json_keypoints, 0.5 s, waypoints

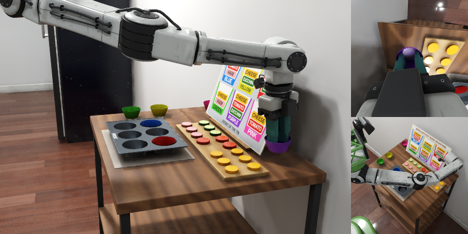R 979 -106 81, 8 4 -100, -85 -51 -9, 28. Base. Camera 699 -1043 442, 1 95 -31, 100 -1 0
{"arm": {"points": [968.7, -110.5, 200.6, 999.2, -93.4, 83.3, 958.1, -118.0, 78.9]}, "base": [0.0, 0.0, 0.000]}

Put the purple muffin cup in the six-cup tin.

{"arm": {"points": [866.7, -76.9, 214.1, 897.7, -58.6, 96.7, 852.7, -84.4, 92.4]}, "base": [0.1, 0.1, 0.000]}
